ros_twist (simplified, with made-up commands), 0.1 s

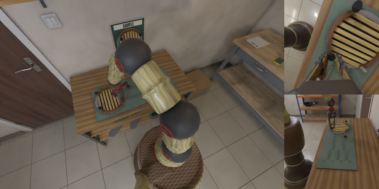R 525 138 73, 1 0 -100, 91 42 1, 27. Camera 38 166 938, 46 -21 -86, -41 -91 0

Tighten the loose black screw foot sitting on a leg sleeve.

twist: {linear: {x: -0.004, y: -0.001, z: -0.003}, angular: {x: 0.02, y: 0.01, z: -2.08}}
gripper: {position: 0.021}
